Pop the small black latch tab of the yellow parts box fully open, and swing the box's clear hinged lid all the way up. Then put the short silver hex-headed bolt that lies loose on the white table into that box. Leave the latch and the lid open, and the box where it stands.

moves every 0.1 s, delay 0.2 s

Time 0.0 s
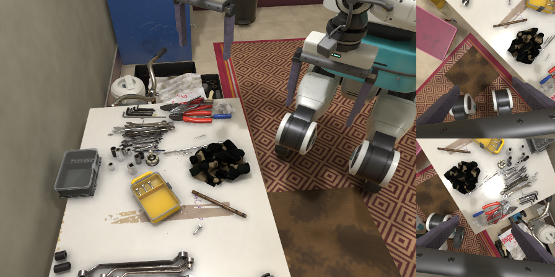C546 R498607437500600500414500552128e504538512 L563615381500600500415500552128e628556344

hold
R499500500
R496500497499499500500
R491501494496497499500e497511501
R485502490494496499500e495519502
R478503487493494499500e493524501
R474505483491492499500e491531498
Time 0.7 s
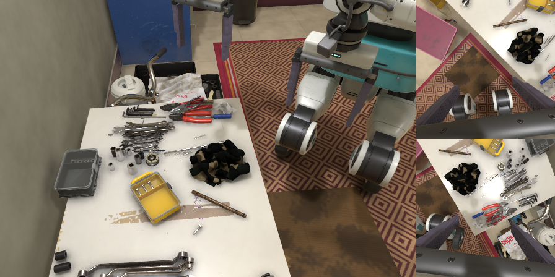C546 R495607435501600496413503549128e503543512 L563615381500600500415500552128e628556344

R471509480490490499500e490537496
R469513477490488499500e489540490
R469517475490486500500e489542484
R471520471491484500500e489542479
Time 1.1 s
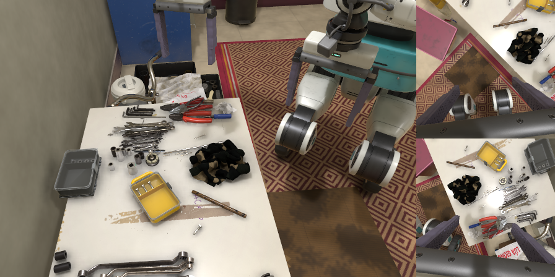C546 R484610427505598483407511536128e499558510 L563615381500600500415500552128e628556344

R474523467491483501500e490541471
R479526462492481502500e491537465
R486529460494479502500e493533460
R492527457495478504500
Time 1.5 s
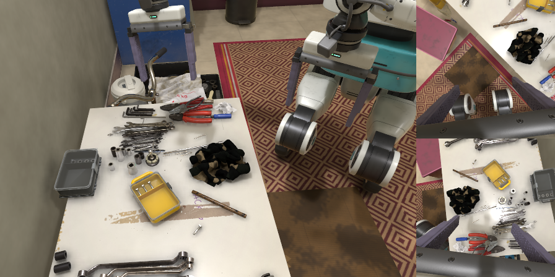C546 R472619414511595471402515510128e494576497 L563615381500600500415500552128e628556344

R497524456496478504500
R502521457497478504500
R505518459498479505500
R507514463499480506500
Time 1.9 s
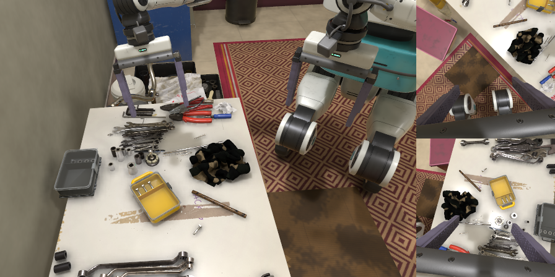C546 R469631395518594470404511476128e493587477 L563615381500600500415500552128e628556344

R508510468499483505500
R507507474499486504500
R506504481500489503500
R504502488500493503500
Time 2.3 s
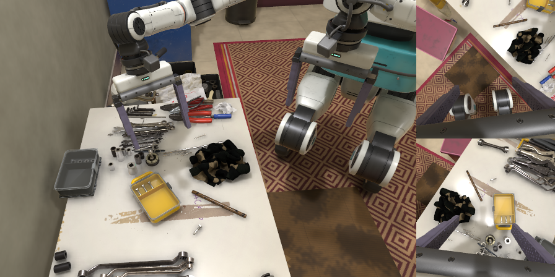C546 R472637380520595474414505450128e494589461 L563615381500600500415500552128e628556344

R502501494
hold
R500500500500500500500
hold
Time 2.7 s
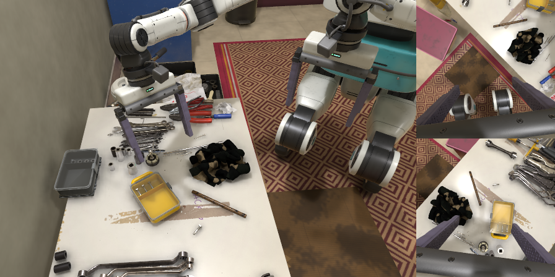C546 R474637376519595476419502442128e495589457 L563615381500600500415500552128e628556344

hold
R498504496500500500460
R496509492500500500460
R494518485500500500460
R492525481
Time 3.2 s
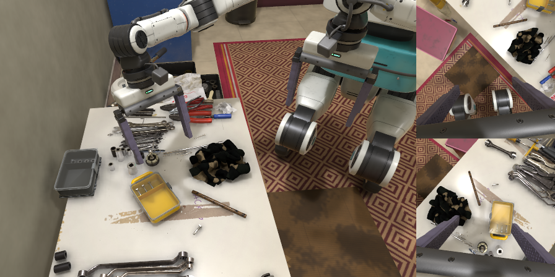C546 R473639374520595476419502442128e495589455 L563615381500600500415500552128e628556344

R492530481500500500460
R493530485499500501460
R495524491499500501460
R497515496500501501461
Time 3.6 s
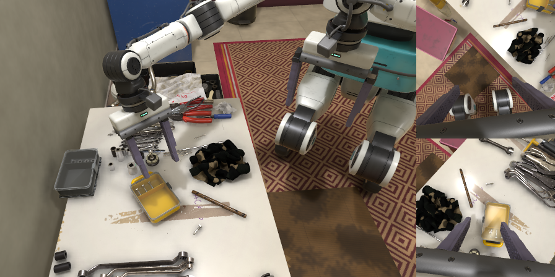C546 R470651367520595476419503441053e499590444 L563615381500600500415500552128e628556344

R499506498
hold
hold
hold
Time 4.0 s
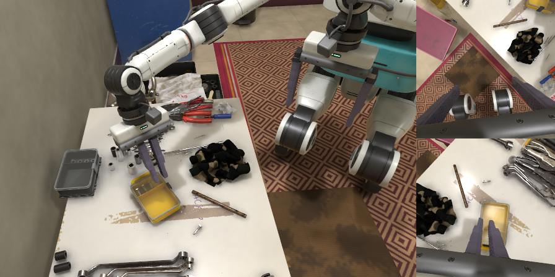C546 R469655365520595476418502442014e500591442 L563615381500600500415500552128e628556344

R500509495499500499500
R500518490498500497500
R501519491
R500515495499500499500
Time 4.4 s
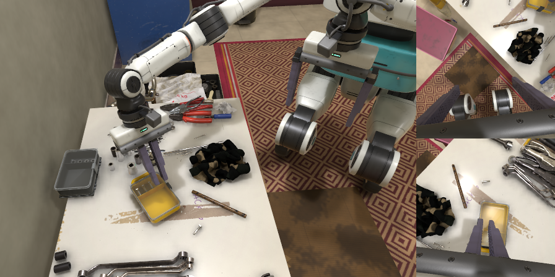C546 R469659363522594475419503442014e502590438 L563615381500600500415500552128e628556344

R500513498
R501511500
R501510502
R502510503500500500506
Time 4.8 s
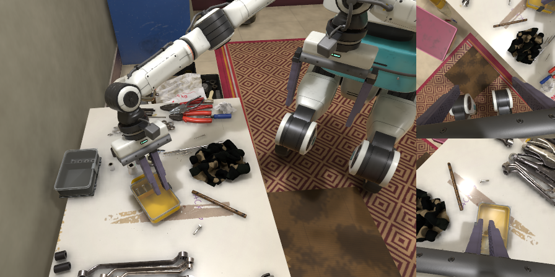C546 R470665362523594474419504442014e505591434 L563615381500600500415500552128e628556344

R503512504
R503514504501500500513
R503515505
R504515505501500500507
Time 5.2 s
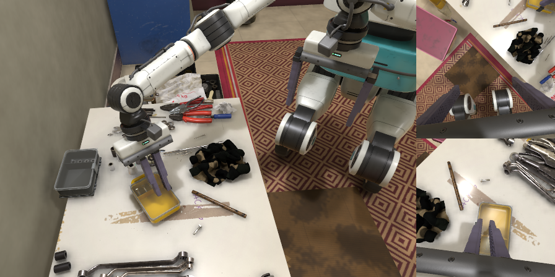C546 R470665362522594473419502442025e504592436 L564615381500600500415500552128e628556344

R505514506
R505514506502500499505
R506514507
R506514507502500498505
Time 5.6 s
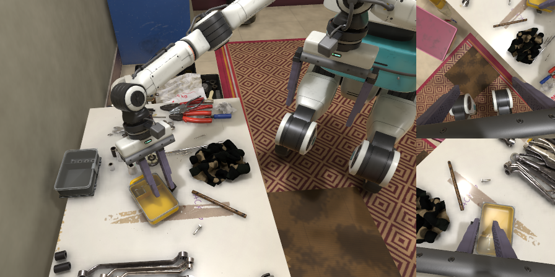C546 R471666363521594472419501442037e503595440 L564615381500600500415500552128e628556344

R507514508
R507514508503500498500
hold
hold
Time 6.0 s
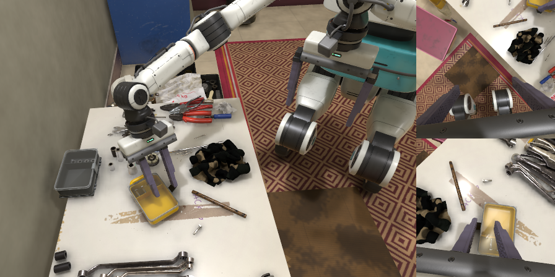C546 R472666363520594471419500442043e503596443 L564615381500600500415500552128e628556344

hold
R505513506501500500500
R504511505499499504506
R504510505498499505500e497508521
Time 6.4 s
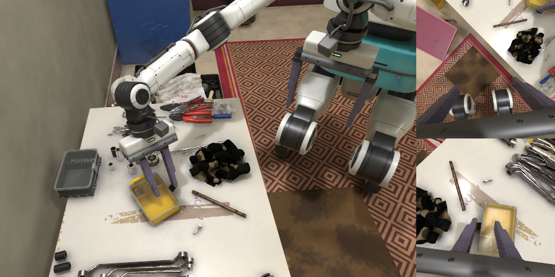C546 R472666363518594470419497442042e502597445 L564615381500600500415500552128e628556344

R504509504498500505509
R504508504497500505500
R503507503497500505500
R503506503498500504500
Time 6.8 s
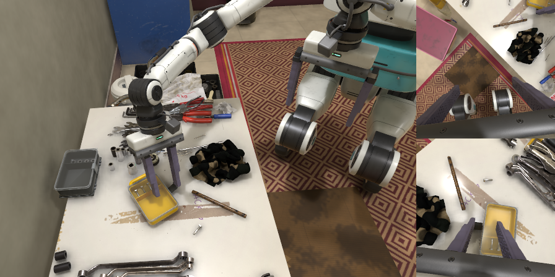C546 R473667364509593464420485442052e501601455 L563615381500600500415500552128e628556344

R503506502498500503500
R502505502499500502500
R503503502501500502500
R503496502504501504500
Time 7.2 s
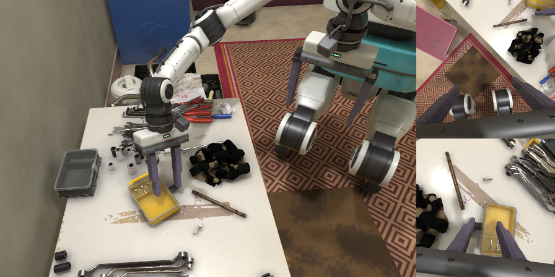C546 R473667364502591459421477443052e501602461 L563615381500600500415500552128e628556344

R504489502507502508460
R505487504508503512460
R507493509508504512460
R506501510508504510460
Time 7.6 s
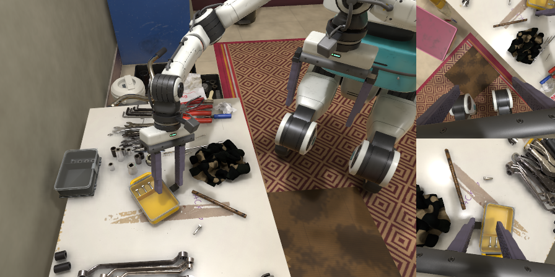C546 R475664365490594467422472444046e500601460 L563615381500600500415500552128e628556344

R504506508508503508476
R502507504507503505500
R500506503506502503500
R500504502504501502500
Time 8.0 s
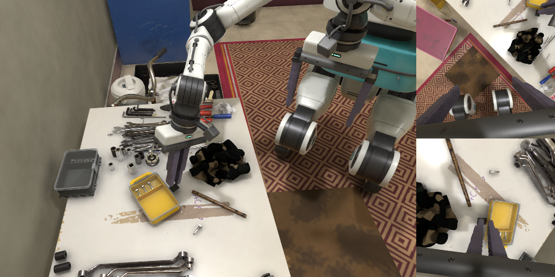C546 R477665369477595479423469444000e501601458 L563615381500600500415500552128e628556344

hold
hold
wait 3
R499505500
R499509500
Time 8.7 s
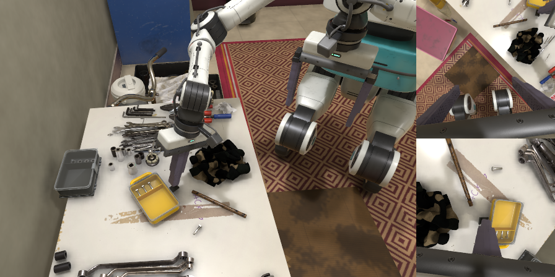C546 R477666369475595482423469444000e501602456 L563615381500600500415500552128e628556344

R499509499
R499506499
R500504499
hold
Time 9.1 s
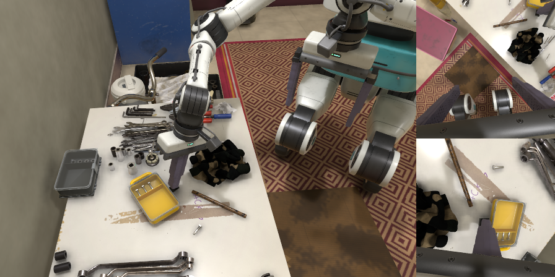C546 R476669369475595482423469444000e502603455 L563615381500600500415500552128e628556344

R500500500
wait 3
R500500500500499500517
hold
R500500500499500501500
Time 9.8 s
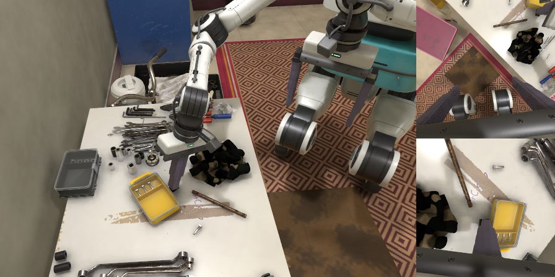C546 R476670369475595482423469444000e502603455 L563615381500600500415500552128e628556344

hold
hold
R500502501500500500500
hold
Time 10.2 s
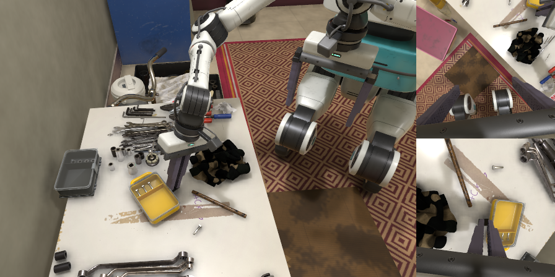C546 R476669368474595481424467444009e502603456 L563615381500600500415500552128e628556344

hold
hold
R500502501497500504500
R499501500493500509500
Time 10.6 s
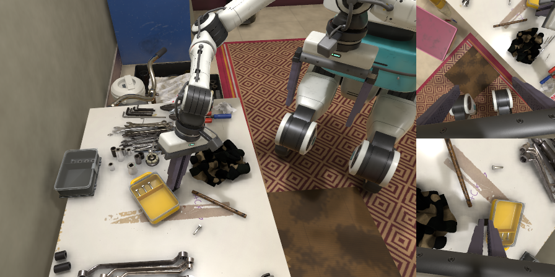C546 R476669368473594480424466444009e502603457 L563615381500600500415500552128e628556344

R499501500492500511500
R500500500492500510500
R501501501496500506500
R501502501499500501500
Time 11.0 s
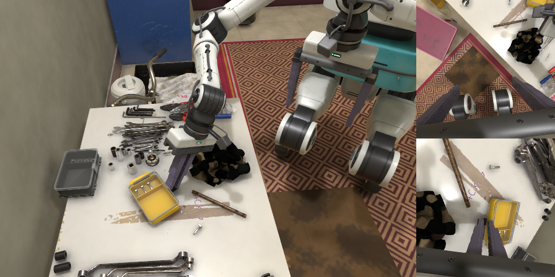C546 R475668368458585469431448450012e502605464 L563615381500600500415500552128e628556344

R501503501
hold
R501504501501500499500
R500503501497500505500
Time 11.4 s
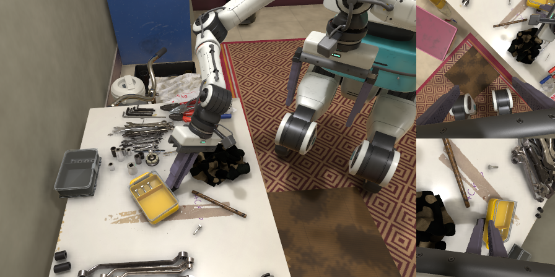C546 R475668368456584468433445451012e502606465 L563615381500600500415500552128e628556344

R499502500492500511507
R499501501491500512500
R500500500492500511513
R500500500494500508500
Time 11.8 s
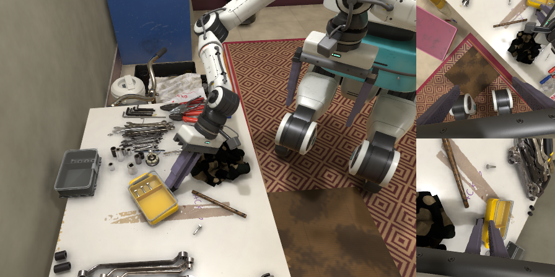C546 R475667368444573459441431457016e504608469 L563615381500600500415500552128e628556344

R501505501498500504509
R496499498500500500500
hold
hold
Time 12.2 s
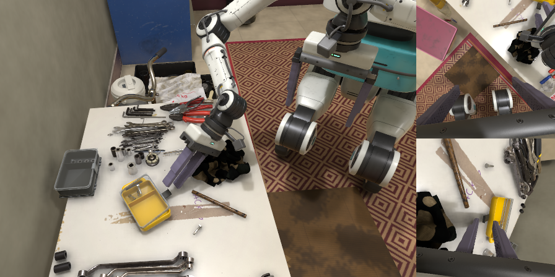C546 R474666368440566456446425461033e505610471 L563615381500600500415500552128e628556344

hold
R500500500500500500491
hold
hold
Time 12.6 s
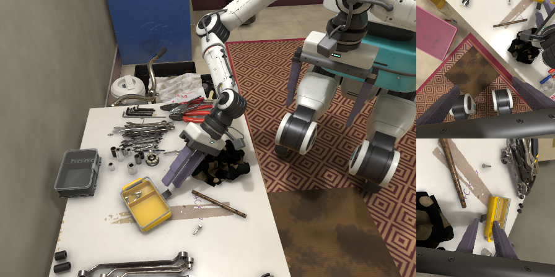C546 R474666368440566456446425461033e505609471 L563615381500600500415500552128e628556344

hold
R500498499502501498475
R500496498504501495500
R498498496505501494500
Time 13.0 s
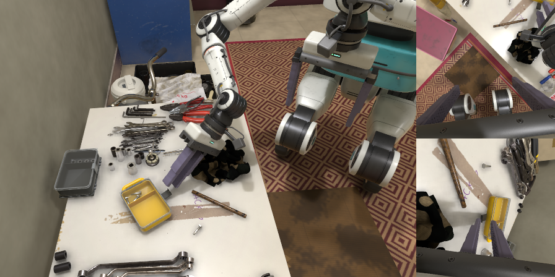C546 R474665367440567457445426461003e504609470 L563615381500600500415500552128e628556344

R496501494505500494500
R496503493505500493500
R495504494505500493500
R497503496503500495500
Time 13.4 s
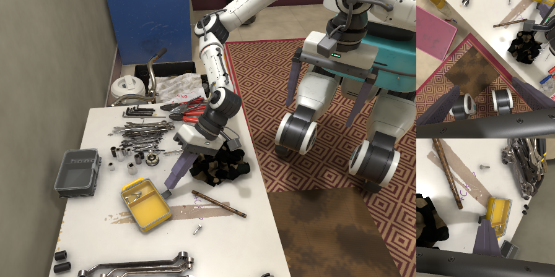C546 R473665365447576462438435456000e503607465 L563615381500600500415500552128e628556344

hold
hold
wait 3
R499501501
hold
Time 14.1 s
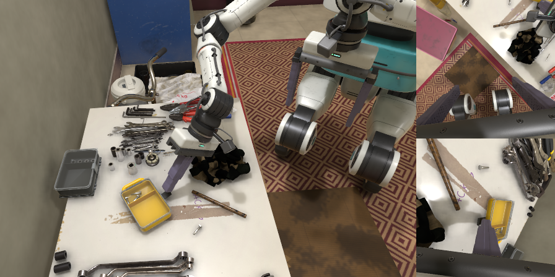C546 R472666364450579464436439454000e503607463 L563615381500600500415500552128e628556344

hold
hold
R500500500504500495500
R499500500508500490500
R500499499509500487500
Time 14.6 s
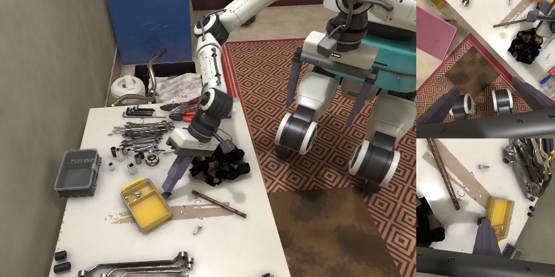C546 R472667364451580465435440453000e503606462 L563615381500600500415500552128e628556344

R501500500509500487500
R500500500509500487500
R500499500508500488500
R500499500505500493500
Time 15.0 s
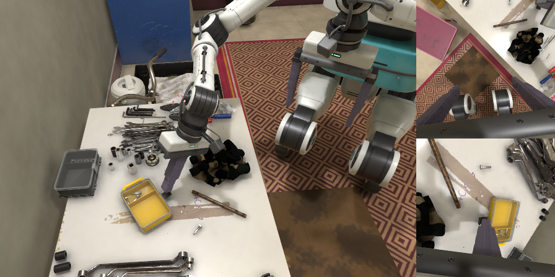C546 R472667364467592477426460447000e503602453 L563615381500600500415500552128e628556344

hold
hold
R500500500
hold
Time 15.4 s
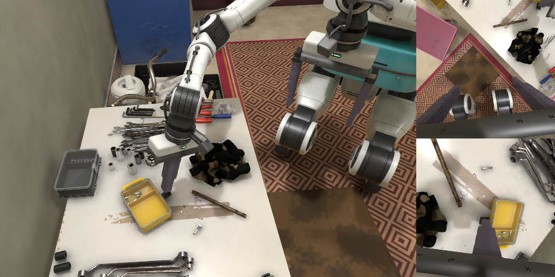C546 R472666364475595483423470444000e503601450 L563615381500600500415500552128e628556344

R499504499
R498507498
R498508498
R498507499
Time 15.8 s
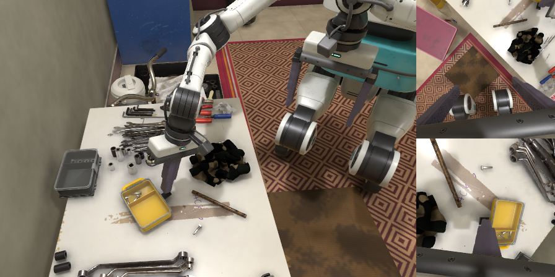C546 R471668364475595483423470444000e503601449 L563615381500600500415500552128e628556344

R499505499
hold
hold
hold
